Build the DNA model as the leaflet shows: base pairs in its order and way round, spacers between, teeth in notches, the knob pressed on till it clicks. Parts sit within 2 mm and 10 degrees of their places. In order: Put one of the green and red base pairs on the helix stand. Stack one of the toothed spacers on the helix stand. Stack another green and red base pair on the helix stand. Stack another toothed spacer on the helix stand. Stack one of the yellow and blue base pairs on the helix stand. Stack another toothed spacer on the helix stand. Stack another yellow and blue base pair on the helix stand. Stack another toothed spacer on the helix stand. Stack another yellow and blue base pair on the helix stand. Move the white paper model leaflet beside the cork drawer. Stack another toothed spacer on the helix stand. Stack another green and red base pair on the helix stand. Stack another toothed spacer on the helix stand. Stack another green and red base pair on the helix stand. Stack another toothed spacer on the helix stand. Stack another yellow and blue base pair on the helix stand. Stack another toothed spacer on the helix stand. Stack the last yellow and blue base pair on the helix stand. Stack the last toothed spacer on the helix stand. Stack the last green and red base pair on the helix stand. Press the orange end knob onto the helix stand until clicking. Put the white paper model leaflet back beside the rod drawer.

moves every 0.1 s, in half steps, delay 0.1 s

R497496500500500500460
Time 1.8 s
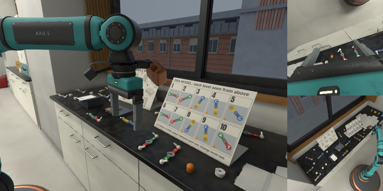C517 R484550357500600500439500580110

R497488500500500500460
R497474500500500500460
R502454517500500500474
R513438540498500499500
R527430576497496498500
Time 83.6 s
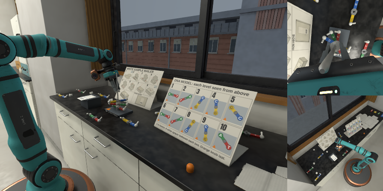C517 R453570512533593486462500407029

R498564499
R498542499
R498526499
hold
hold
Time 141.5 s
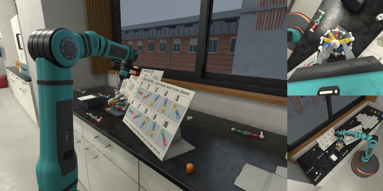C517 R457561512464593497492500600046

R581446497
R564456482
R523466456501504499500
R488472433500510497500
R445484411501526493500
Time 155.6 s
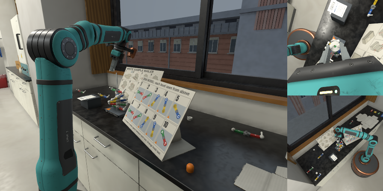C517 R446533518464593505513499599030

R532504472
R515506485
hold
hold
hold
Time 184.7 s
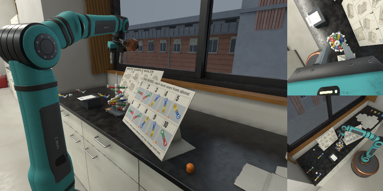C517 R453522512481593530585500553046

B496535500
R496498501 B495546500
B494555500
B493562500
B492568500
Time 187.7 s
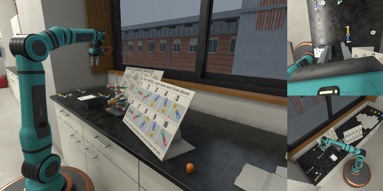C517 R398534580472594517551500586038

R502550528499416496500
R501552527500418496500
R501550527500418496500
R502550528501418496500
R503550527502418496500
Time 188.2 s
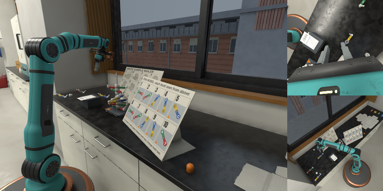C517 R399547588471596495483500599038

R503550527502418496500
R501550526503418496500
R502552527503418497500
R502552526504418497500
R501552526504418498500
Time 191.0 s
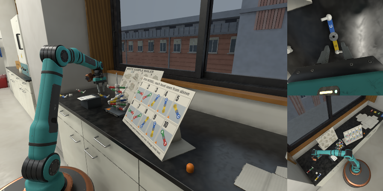C517 R400596609512599488430500429038

R498542500
R498534500
R498522498500498500472
hold
hold
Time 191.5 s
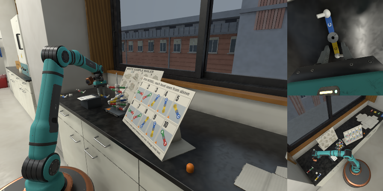C517 R400605610512598487430499429021

R500496498
hold
R500496498500500500494
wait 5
R498496498
R498494498
hold
hold
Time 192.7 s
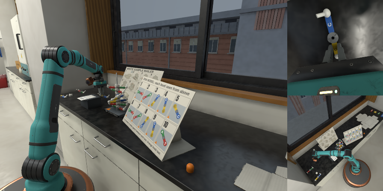C517 R400605610512598487430499428015

hold
R500482498
R501464494
R513432476502506500500
R526410454500512500500
R542392429500528500500
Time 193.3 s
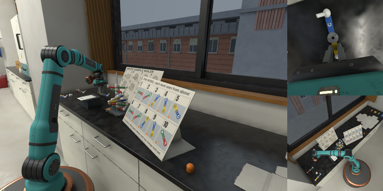C517 R401598608512599487429500430015

R552388413500544500500
R561390400500558498500
R563394395500566498500
R564400390498570498500
R566402389498572500500
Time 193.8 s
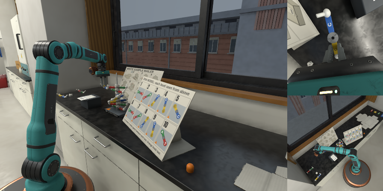C517 R412577591507599485410500456015

R567406388498570500500
R568406388500570500500
R568410386499570498500
R569410386499570498500
R569414385497570500500
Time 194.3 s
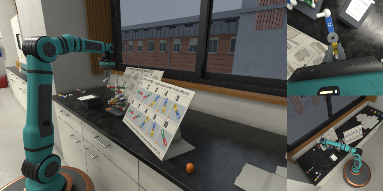C517 R427557567498599483400499508015

R570416385499570499500
R571420382498570499500
R572424380498568499500
R574432376500568500500
R576442375498568499500
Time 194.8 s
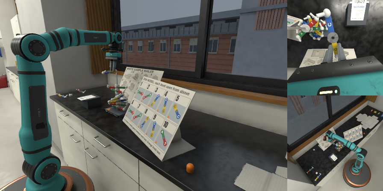C517 R442539542490599486419499558015

R577460373498562499500
R573476380498550500500
R565492393498534498500
R553500414498520498500
R535508441
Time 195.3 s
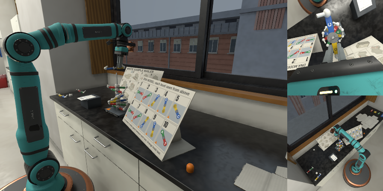C517 R459531514484598492452499588015

R520512466
R508510485
hold
R500500498
hold
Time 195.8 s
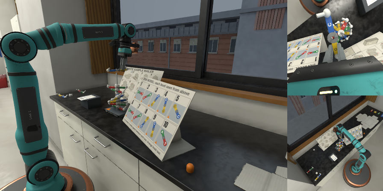C517 R463533508484598492454500589015

hold
hold
hold
R498498500
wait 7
R493500509
R486502522
R481506532
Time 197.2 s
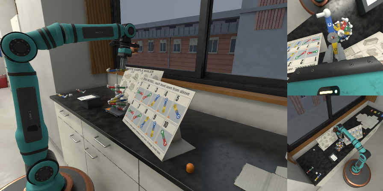C517 R463533509484598492454500589015

R480508536
R483512528
R488518519
R495528507
R498540502
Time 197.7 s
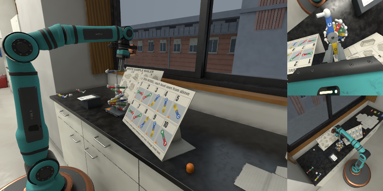C517 R459536515484598492454500589015

R500560498
R498578498
R498580498
R498568498
R500544498
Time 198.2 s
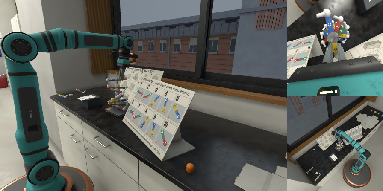C517 R459551515484598492454500589015

R500526498
R500512498
hold
hold
hold
R498498498500500500517
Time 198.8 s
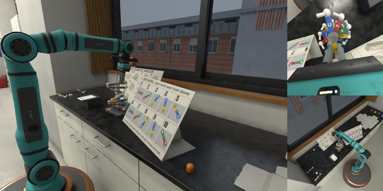C517 R459556515484598492454500589015

R498496498
hold
R498492498
R498482498
R498462500
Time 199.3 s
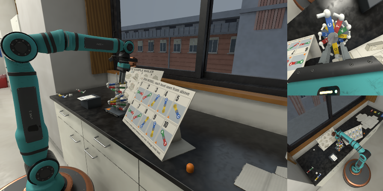C517 R459556515484598492454500589032

R500426500
R498392500
R492372503
R479374510
R453400531
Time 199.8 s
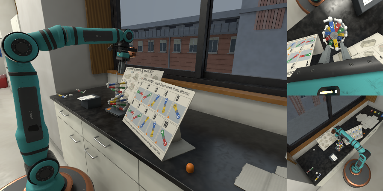C517 R459537516485598492454500589032

R425432552
R395472575498500504500
R378502586
R370528591499500506500
R368542593499500506500
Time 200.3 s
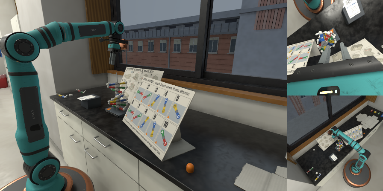C517 R440527529484598491454500589032

R371554590497502506500
R372560590497502507500
R373566589499502506500
R374568589500500508522
R377572587500500508500
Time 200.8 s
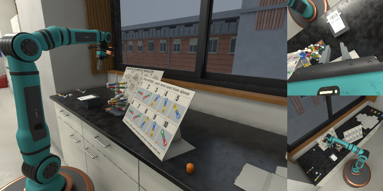C517 R410541551480597489454501589044

R378574586
R377574585500500506500
R376572586500502506500
R377572586498502509500
R378572587
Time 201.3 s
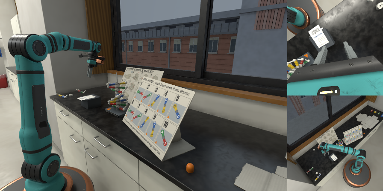C517 R383557570476596487455501589054

R379574586498500507500
R377574585498500507500
R377574584
R378574586500502506500
R379576585500502506500
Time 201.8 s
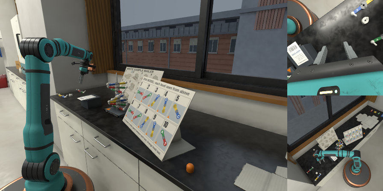C517 R360571587472595485454501589054

R379576585498502507500
R381576583499500507500
R386572578
R403566568
R421554554
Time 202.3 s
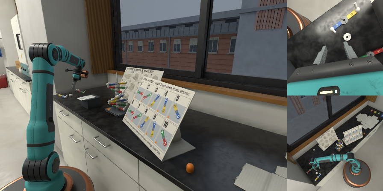C517 R334588606469594484454501589054

R448542535501502502500
R467528520
R486516509
hold
hold
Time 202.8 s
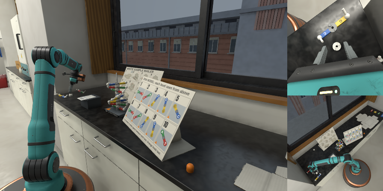C517 R325596612468593484455500589054

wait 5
R501496497
hold
hold
R502508499500506500500
R505522502500512500500
R505536502500514500500
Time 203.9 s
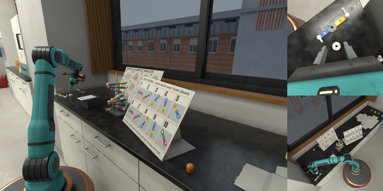C517 R325597613468593484457500590054

R505540502500514500500
R502534499
R502524499500506500469
hold
R501500497
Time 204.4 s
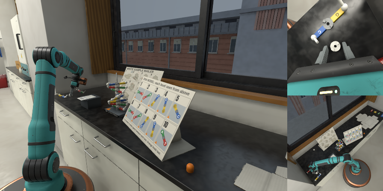C517 R326605613467593487464500593029

hold
hold
R499496498502500499492
hold
hold
hold
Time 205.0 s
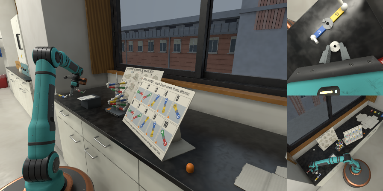C517 R326604613467594487464500593029

R501484497
R506466494500498500500
R524438478501494502500
R549420458501486502500
R574410437500470500500
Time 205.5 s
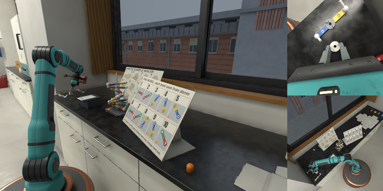C517 R328598612467593487462500593029

R592412424499452498500
R597422420497434499500
R598430420498424501500
R597436421498418501500
R596438420500418498500
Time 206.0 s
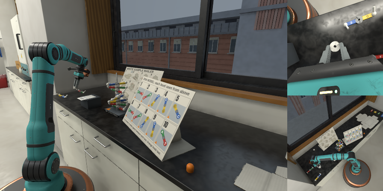C517 R348581596475593475428499569029

R598440418500418498500
R598442419500418498500
R598442419498416500500
R599444418498416499500
R599446418499416497500
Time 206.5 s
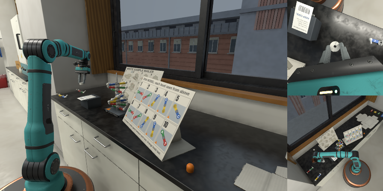C517 R369569579494594465401499514029

R600448418499418497500
R600446419500418497500
R599448418499418499500
R600446417499416498500
R600448417499416498500
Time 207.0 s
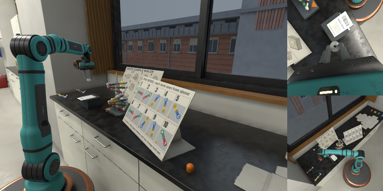C517 R391558561516594469411500454029

R601446419499418498500
R601448418500418498500
R600448418500418498500
R600450417500418498500
R601448418500418498500
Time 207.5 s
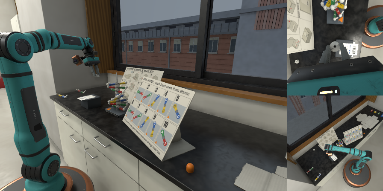C517 R413547544531594484455500411029

R601450418500418498500
R604450416501418498500
R604452416501420498500
R604454413500432497500
R600458416500446497500
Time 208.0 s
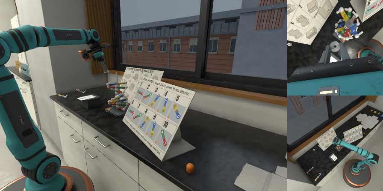C517 R435537526534594506516501401029

R590470426500464497500
R575482440500480497500
R550496459
R528506477498498497500
R511508491
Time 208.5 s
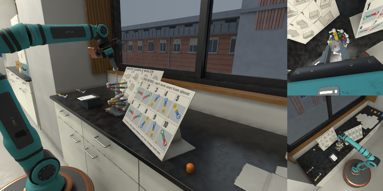C517 R453532512533593513536501407029

hold
hold
R499498498
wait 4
R497498499
hold
hold
hold
R499506498
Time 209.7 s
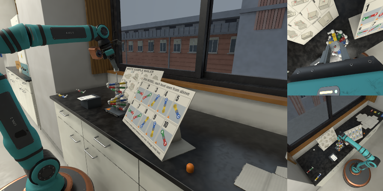C517 R453533512533593513537500407029

R498514497
R498526497
R498534497
R499552498
R499568498
